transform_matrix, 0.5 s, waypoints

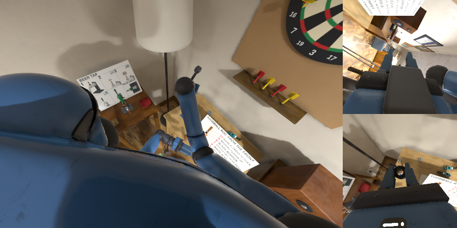R 567 107 485, 71 -2 -71, -3 -100 0, 29. L 265 -26 256, -6 -99 -9, 29 -11 95, 38. Base. Camera 90 27 996, 44 20 -87, 41 -91 0
right matrix: 0.706 -0.028 0.707 0.567 -0.018 -1.000 -0.022 0.107 0.708 0.003 -0.707 0.485; gripper: 0.029
left matrix: 0.956 0.285 -0.064 0.265 -0.035 -0.105 -0.994 -0.026 -0.290 0.953 -0.091 0.256; gripper: 0.038
base: 0.000 0.000 0.000

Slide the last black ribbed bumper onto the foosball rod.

right matrix: 0.706 -0.029 0.707 0.613 -0.018 -1.000 -0.022 0.106 0.708 0.003 -0.707 0.479; gripper: 0.000
